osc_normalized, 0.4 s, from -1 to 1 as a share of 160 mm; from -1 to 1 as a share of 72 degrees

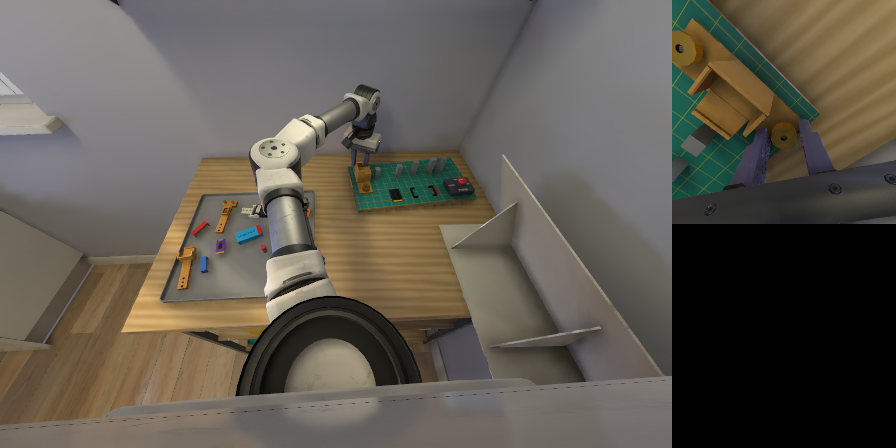R 882 -126 42, 1 0 -100, 47 88 0, 33. Base. Head -3 54. Camera 243 -4 571, 58 -3 -81, -6 -100 0

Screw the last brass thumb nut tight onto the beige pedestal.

[0.008, 0.000, 0.003, -0.001, -0.007, 0.492, 0.40, 0.000, 0.000, 0.000, 0.000, 0.000]
